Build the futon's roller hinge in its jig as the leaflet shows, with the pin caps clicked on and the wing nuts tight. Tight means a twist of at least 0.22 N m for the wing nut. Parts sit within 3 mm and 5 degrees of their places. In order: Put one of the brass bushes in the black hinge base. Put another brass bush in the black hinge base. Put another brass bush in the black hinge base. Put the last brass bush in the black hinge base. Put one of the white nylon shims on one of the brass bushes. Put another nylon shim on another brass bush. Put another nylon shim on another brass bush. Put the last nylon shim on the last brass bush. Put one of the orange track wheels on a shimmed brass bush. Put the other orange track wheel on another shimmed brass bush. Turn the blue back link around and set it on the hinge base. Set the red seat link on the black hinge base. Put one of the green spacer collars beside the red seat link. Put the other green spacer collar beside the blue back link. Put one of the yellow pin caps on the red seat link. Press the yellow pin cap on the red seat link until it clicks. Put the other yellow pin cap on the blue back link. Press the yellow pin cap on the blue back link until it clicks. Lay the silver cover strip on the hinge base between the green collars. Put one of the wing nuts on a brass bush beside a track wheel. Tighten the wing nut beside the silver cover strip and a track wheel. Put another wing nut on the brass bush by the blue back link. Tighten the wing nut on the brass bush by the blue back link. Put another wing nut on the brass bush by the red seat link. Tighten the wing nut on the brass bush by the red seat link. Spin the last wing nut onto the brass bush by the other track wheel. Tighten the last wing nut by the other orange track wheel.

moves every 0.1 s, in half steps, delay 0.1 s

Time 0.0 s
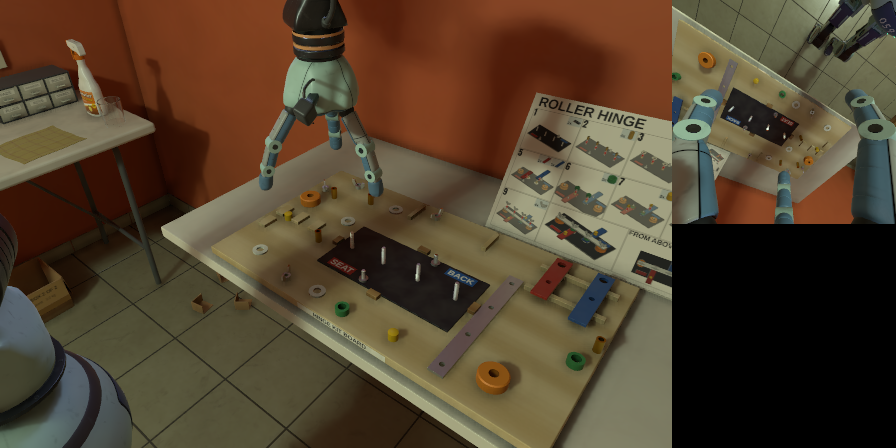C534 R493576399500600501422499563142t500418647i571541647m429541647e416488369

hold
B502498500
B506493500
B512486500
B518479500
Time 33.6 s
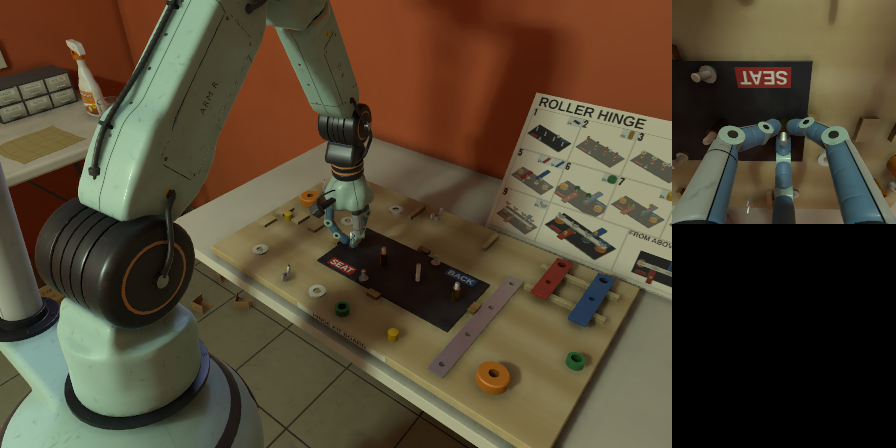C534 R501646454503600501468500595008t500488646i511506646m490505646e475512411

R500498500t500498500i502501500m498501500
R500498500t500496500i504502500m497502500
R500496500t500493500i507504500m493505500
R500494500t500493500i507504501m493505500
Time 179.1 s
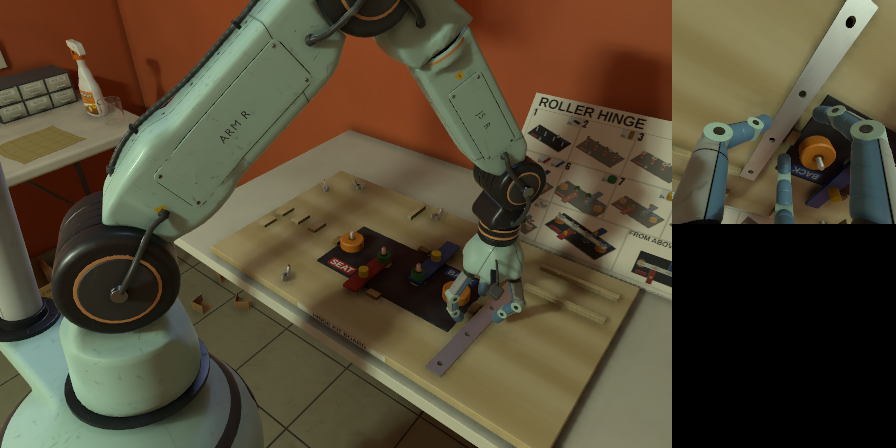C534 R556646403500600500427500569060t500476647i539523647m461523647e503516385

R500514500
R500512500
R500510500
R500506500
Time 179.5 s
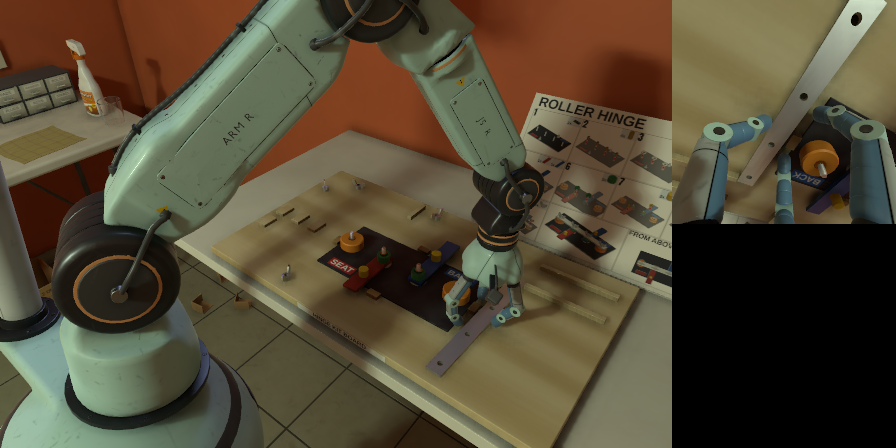C534 R556648402500600500427500569060t500476647i539523647m461523647e504517386

hold
hold
R500502500
R500504500
R502506500
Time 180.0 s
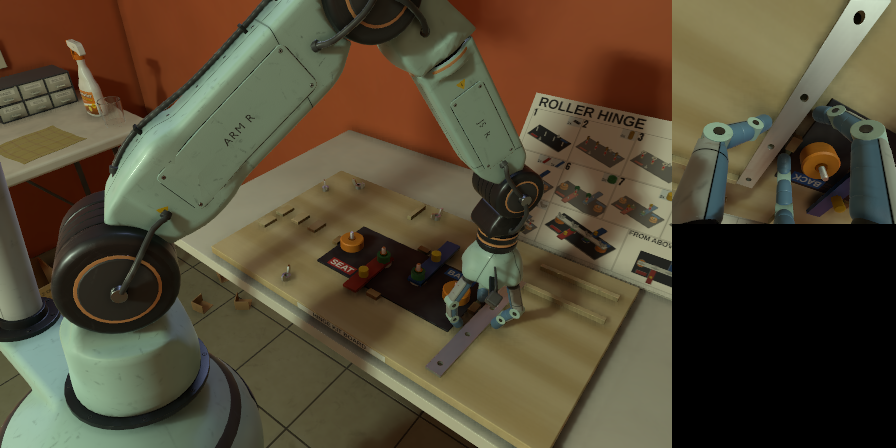C534 R556649402500600500427500569060t500476647i539523647m461523647e505518386

R500506500
R500506500
R500506500
R500500500
hold
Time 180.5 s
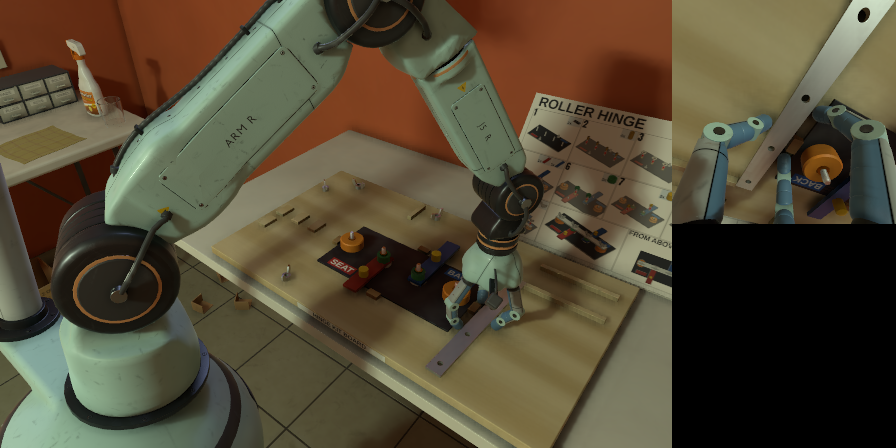C534 R556650403500600500427500569061t500476647i539523647m461523647e505519386

hold
hold
Rm500499500
hold
hold
R500498500
R500496500
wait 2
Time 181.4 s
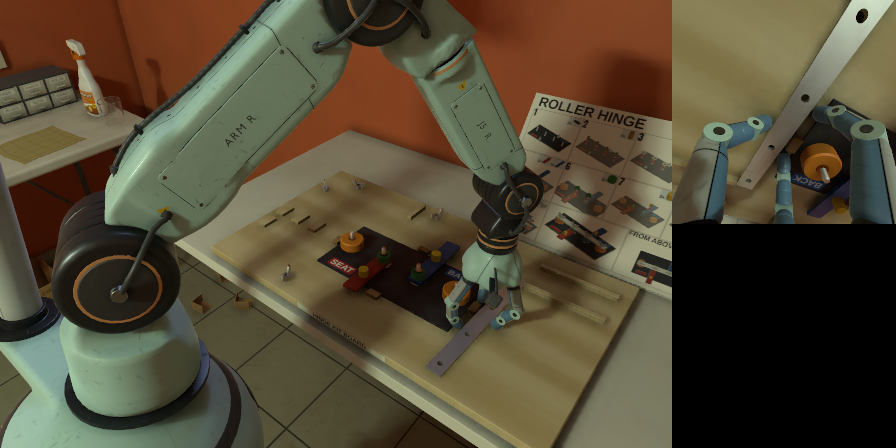C534 R556649403500600500427500569060t500476647i539523647m461522647e505518386

Rt500502500
Rt500508501
hold
Rt500509500
Rt500511498
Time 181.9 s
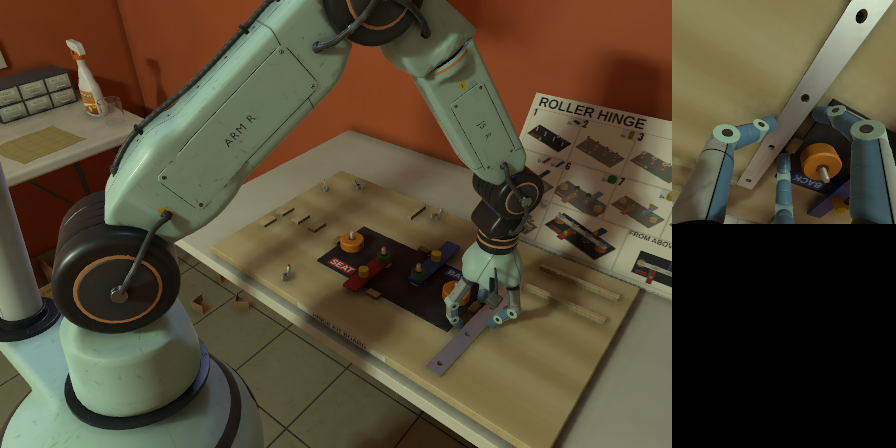C534 R556649403500600500427500569056t500482648i539523647m461522647e505518386

Rt500512497
Rt500511498
Rt500511497
Rt500512496
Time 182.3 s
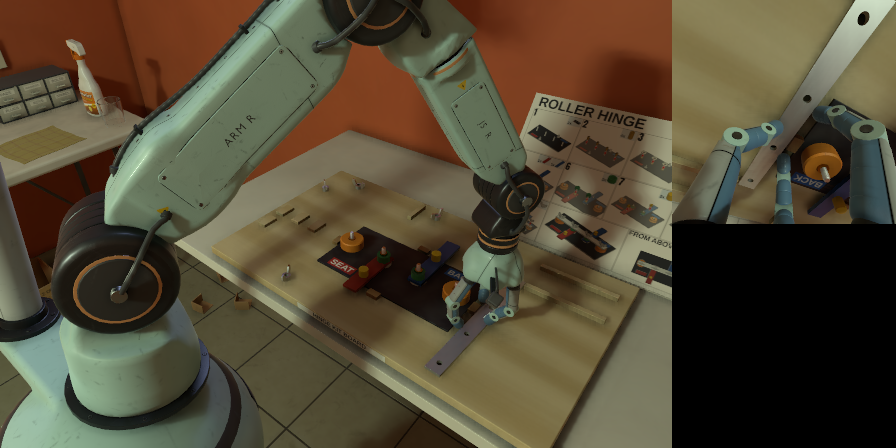C534 R556649402500600500427500569050t500491647i539523647m461522647e505518386

R497502504500500500500t500514494
Rt500517491m501500500
Rt500519487m501500499
Ri500499499
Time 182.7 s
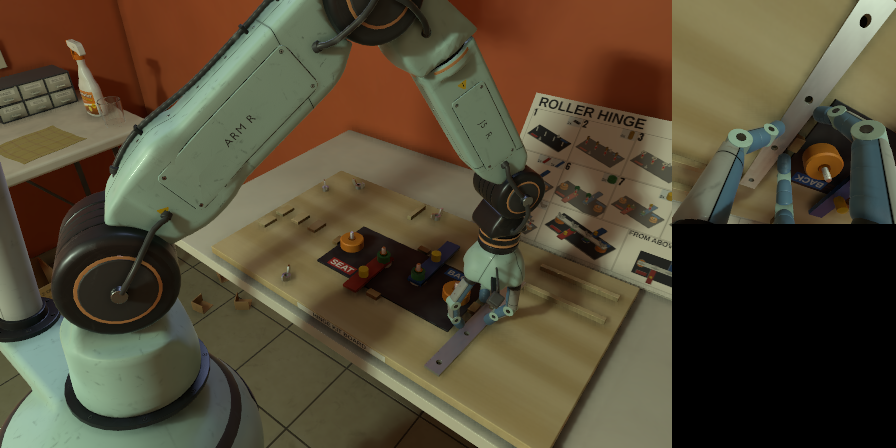C534 R556649402501600500427500569049t500493647i539524647m461523647e505518386

R493500505i500498499m501498499
R493484505500502500500t500519487i500496499m501496500
R490464508500508500500t500519486i500494499m501495500
R478442520502528502500t500505497i500499500m500500501
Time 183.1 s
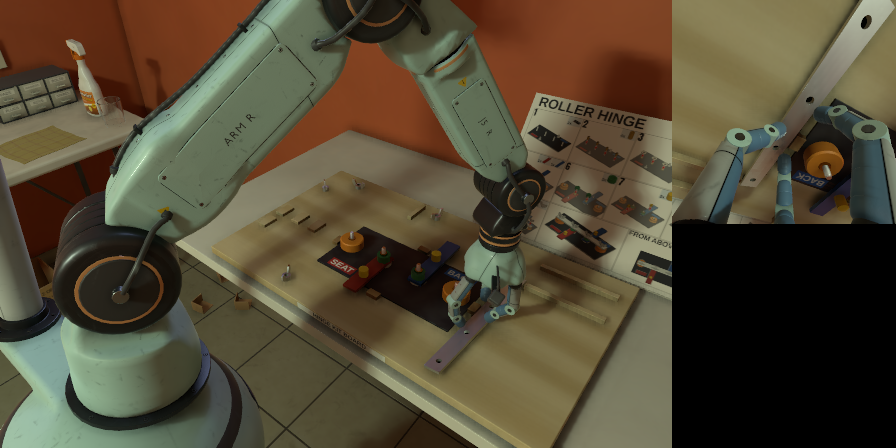C534 R557647402501600500428501570046t500496644i539522646m461522646e504517385

R464434533502552502500
R466448534500556500500t500490507
R479476520500534500500
hold
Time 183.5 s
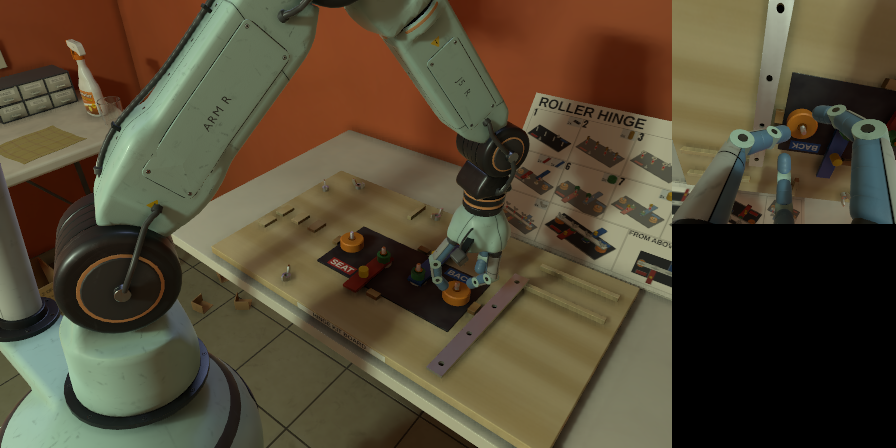C534 R550635408501600500456501590045t500498643i539522646m461523647e495509386

Rt500500499
R500500500500500500500
Rt500499500
hold
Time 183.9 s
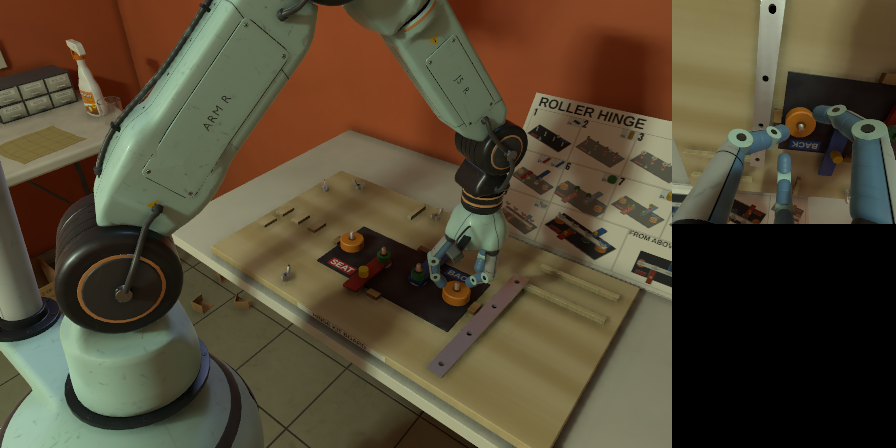C534 R550635408501600500456500590045t500499643i539522646m461523647e495509386

hold
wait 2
R508492491500496500500t500481503i490495500m510494499
R516488483502490500500t500471503m510494500
R526504473504478501500
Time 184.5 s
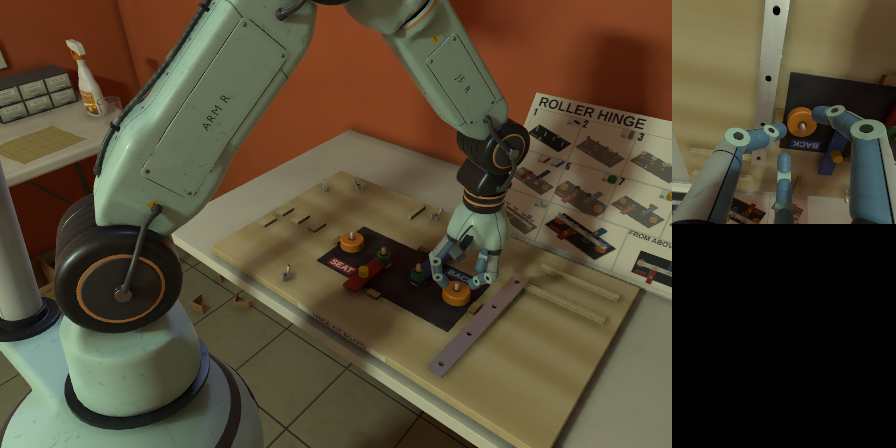C534 R551634407501600500453500588046t500483646i533519646m467519647e495508385

R531526468504468499500t500483500i496498500
R523540476504464499500t500493500m501499500
R510544490504466499500
R503534496502476498500
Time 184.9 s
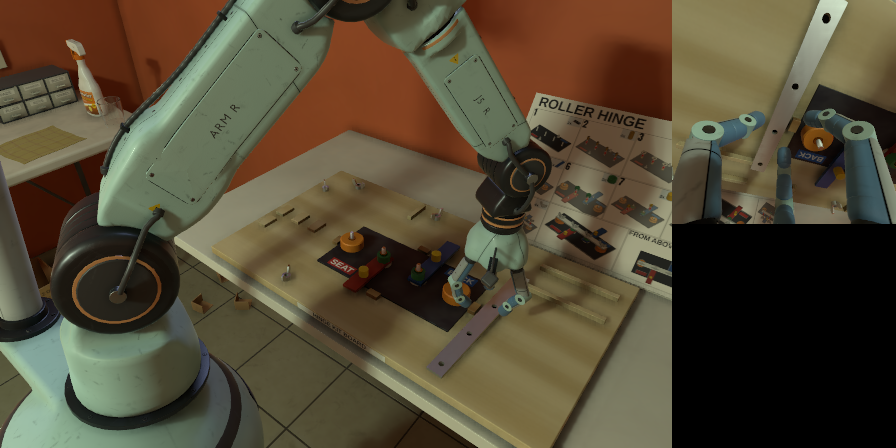C534 R556641402500600504433497574052t500467646i530517646m471517647e501513383

R500524500500486498500
R498512500500494500500
hold
hold
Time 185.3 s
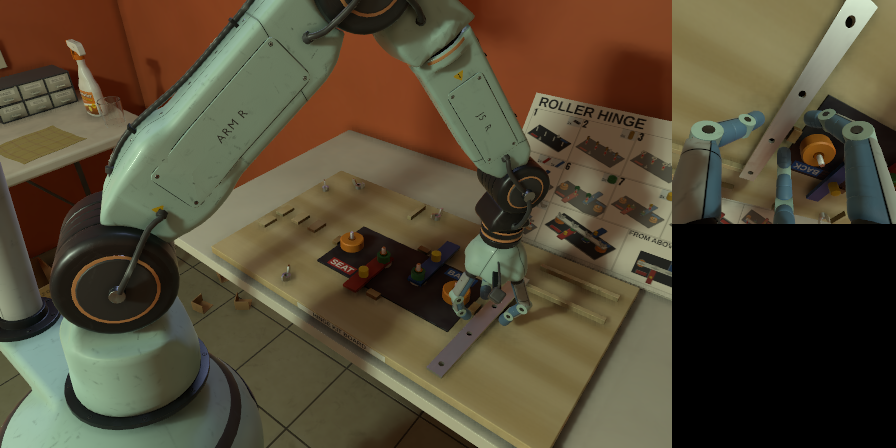C534 R556644402500600504428497569052t500466646i529517646m471517647e503515383

hold
Rt500509500i509505500m492505500
hold
Rm492505500
Rm495503500
Ri502501500
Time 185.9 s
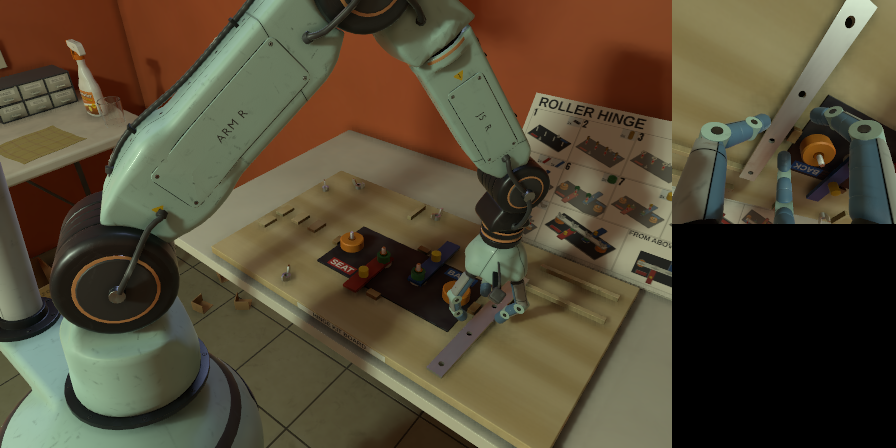C534 R556644402500600504428497569058t500475646i537522646m463521647e503515383

hold
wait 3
R502506500
R502512502502500500500
R500516502
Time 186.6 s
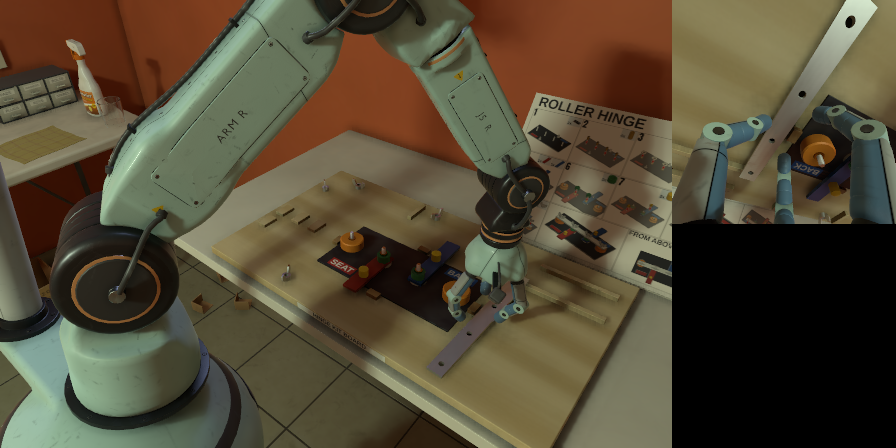C534 R556645402500600504428497569060t500475646i539522646m461523647e503515383

R500516500
R500514500
R502510500
hold
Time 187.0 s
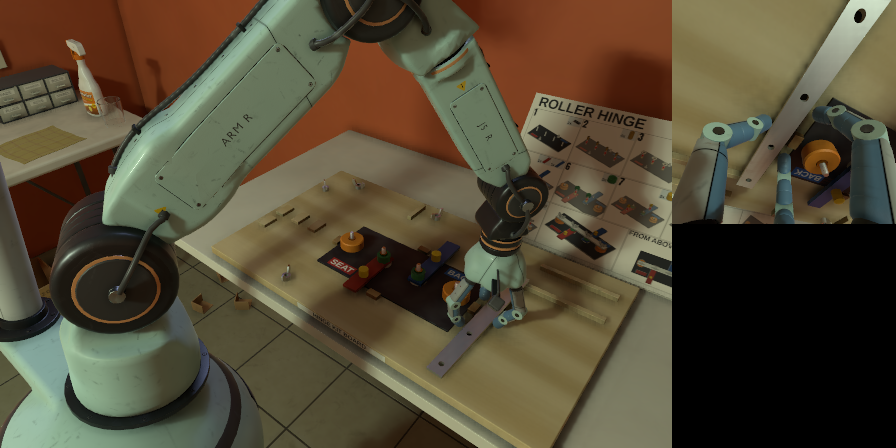C534 R556648402500600505428496569060t500475646i539522646m461523647e505517384

hold
hold
R500502500
R500504500
R500506500
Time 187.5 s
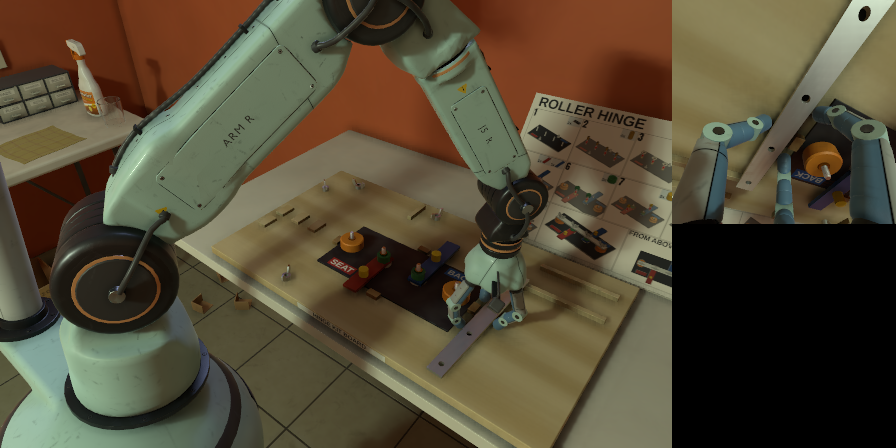C534 R556649402500600505428496569060t500475646i539522646m461523647e505517384

R500506502
R500506502
R500506500
R500500500i501501501
Rt500499501
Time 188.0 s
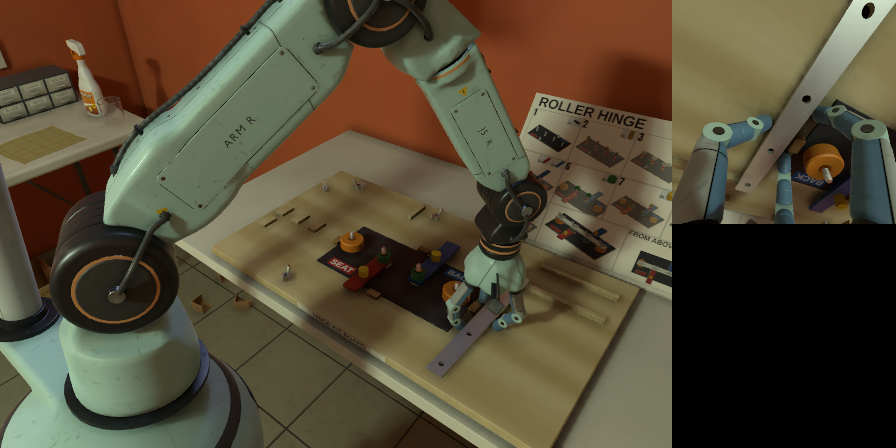C534 R556650402500600505428497569060t500476646i539522646m461523647e506518384

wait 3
Ri499500500
R498498500t500500499
R498492500i499500499
R500490500
hold
